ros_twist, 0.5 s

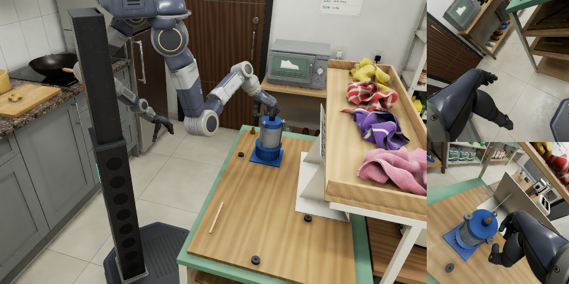R 510 -145 1039, 0 0 -100, 87 -49 0, 18, tips 17 24 107, 17 70 108, 7 43 74, -10 40 66, -22 39 59. L 191 289 797, 0 0 -100, -96 -29 0, 96, tips 15 12 123, 21 -106 124, 4 -106 125, -13 -107 122, -28 -104 102. Base. Camera -230 -1092 1655, 39 75 -53, 89 -45 2

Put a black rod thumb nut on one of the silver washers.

right_twist: {linear: {x: 0.001, y: 0.000, z: 0.008}, angular: {x: 0.00, y: 0.00, z: 0.00}}
right_gripper: {position: 0.024}
right_thumb: {thumb_x: 0.003, thumb_y: -0.011, thumb_z: 0.015}
right_index: {index_x: 0.000, index_y: 0.016, index_z: 0.020}
right_middle: {middle_x: -0.002, middle_y: 0.002, middle_z: 0.024}
right_ring: {ring_x: 0.000, ring_y: 0.000, ring_z: 0.000}
right_little: {little_x: 0.000, little_y: 0.000, little_z: 0.000}
left_twist: {linear: {x: 0.000, y: 0.000, z: 0.000}, angular: {x: 0.00, y: 0.00, z: 0.00}}
left_gripper: {position: 0.096}
left_thumb: {thumb_x: 0.000, thumb_y: 0.000, thumb_z: 0.000}
left_index: {index_x: 0.000, index_y: 0.000, index_z: 0.000}
left_middle: {middle_x: 0.000, middle_y: 0.000, middle_z: 0.000}
left_ring: {ring_x: 0.000, ring_y: 0.000, ring_z: 0.000}
left_little: {little_x: 0.000, little_y: 0.000, little_z: 0.000}
cmd_vel: {linear: {x: 0.000, y: 0.000}, angular: {z: 0.000}}
